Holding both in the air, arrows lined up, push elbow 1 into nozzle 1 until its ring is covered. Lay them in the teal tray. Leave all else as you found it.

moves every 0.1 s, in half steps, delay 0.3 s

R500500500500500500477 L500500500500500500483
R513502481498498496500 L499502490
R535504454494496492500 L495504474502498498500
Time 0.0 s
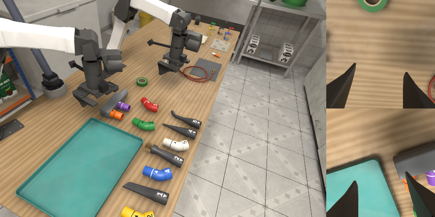C544 R438634391498600499556502583075 L512633452499600500556501583075

R556506423489494485500 L490504459504496498500
R574508402487492481500 L487506447506496498500
R582510394485492481500 L483506439506494498500
R584510393485490481500 L480506433506494498500
R584510395485490479500 L476506429506494498500
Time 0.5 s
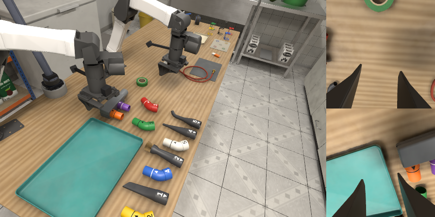C544 R444634382503600495554502584052 L510633448499600501555499583058

R580510394485490479500 L474508426506494498500
R576508394485492479500 L472512428506494498500
R576504394485492479500 L472512430506494498500
R576506392485490479500 L474514432506496498500
R576510390485490481500 L478516435506496498500
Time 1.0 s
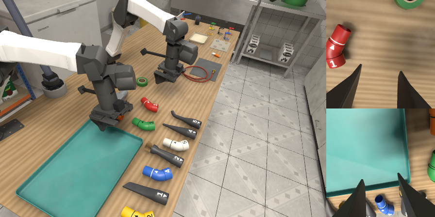C544 R461636360519597486548504588052 L506634433501600505551495586058

R578514390485490481500 L477520437506496498500
R578516392487492481500 L477524441506494498500
R578518396487492479500 L479524445506494498500
R576524398487490479500 L481524451
R569526408489492483500 L484520457504496498500
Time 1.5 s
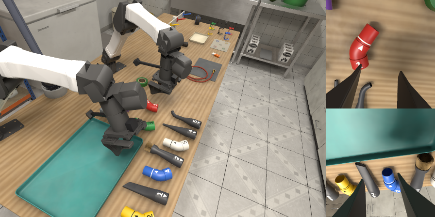C544 R478638337534591478542506590052 L500638419502600509548491587058

R560526423491492485500 L486518465
R547520447493496490500 L489514473504498498500
R526512469
hold
R506502494
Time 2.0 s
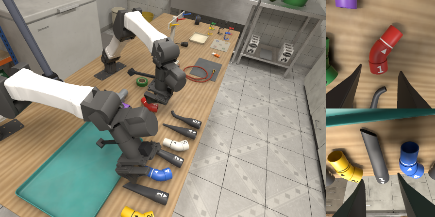C544 R493643318547584473537509592052 L497642408503599512545488588058

hold
hold
R504512500498500500500 L500512504504498504500
R508526502494502502500 L498528508506496508500
R508544496494506506500 L495546510507496510500
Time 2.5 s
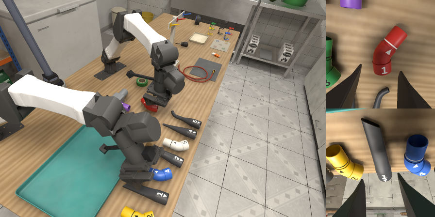C544 R494643316548583472538509592052 L496643408503599512545488588058

R508554494494506506500 L497558514
R508556492496504506500 L497560514506498506500
R508552492498502504494 L499558512504498506494
R510544497 L499548510
R510536499 L502540508
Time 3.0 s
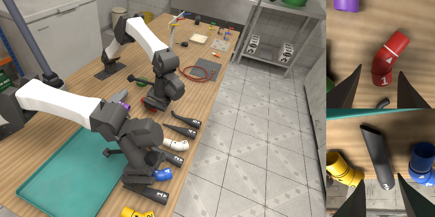C544 R495650315546583468540513591052 L496650409498599515544487589058

R508524498 L500530506
R504518500
hold
R498512498500500502460 L500506502502500502460
R498512498500500502460 L500506502500500502460
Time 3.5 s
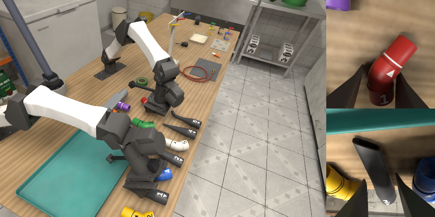C544 R497657314545583467540514590046 L496658411496599516544487589052

R498514502500500502460 L502506500500500502460
R498514502500500502470
hold
hold
hold
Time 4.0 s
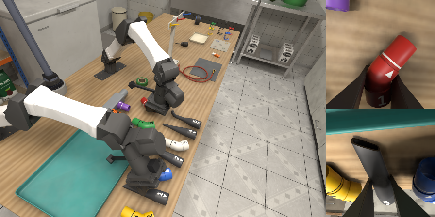C544 R497656314546583467540514591029 L496658411496599517544487589039

hold
R498484500498498500500 L502470498496500498500
R496452504496496494500 L504432498490500493500
R491420510493494490500 L504396502483494489500
R489394521489492483500 L502374506477490487500
R488384539485490479500 L499374514475480489500
R481390555481486479500 L495388518472474490500
R470410570479484481500 L493406520472468492500
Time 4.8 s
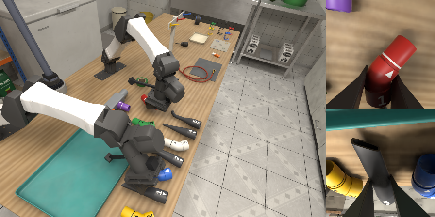C544 R496652315547582467539515591029 L496651411498599513543489590039

R458432578477482485500 L487422521474466495500
R449454583477482489500 L485434523474464497500
R445464587476482491500 L487440523474464497500
R447466591477482489500 L491440524474464497500
R451464591477482489500 L493440522474464497500
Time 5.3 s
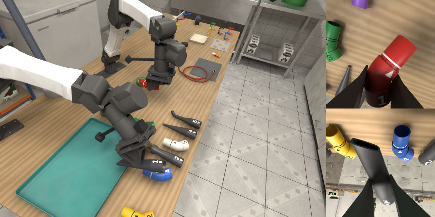C544 R490631329562569462531523592029 L495627415506600492522506597039

R453460594477482487500 L493440522472464496500
R451460595475482487500 L495442524472464496500
R449460597475482487500 L495442524472464496500
R449462597475482489500 L493442522474464497500
R447458597477482489500 L491442522474464497500
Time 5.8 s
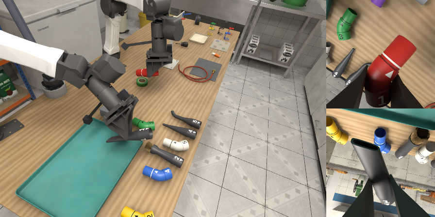C544 R480624349572557461520537591029 L494614420512596476496525597039

R444456599477482489500 L493444522472464496500
R444454599477480487500 L495444524472464496500
R446456601477480487500 L495444524472464496500
R447460597477482487500 L493444524472464496500
R447466597477482489500 L493444524474464497500
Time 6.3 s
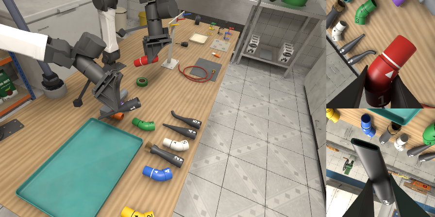C544 R470618368580546462511550586029 L492604424522591464475541588039

R449468595477482489500 L493442524474464497500
R453468596477482489500 L493442522472464494500
R461464592479482487500 L491446520474464495500
R473464589481484489500 L485454513476466495500
R488468575484488493500 L476470503480472495500
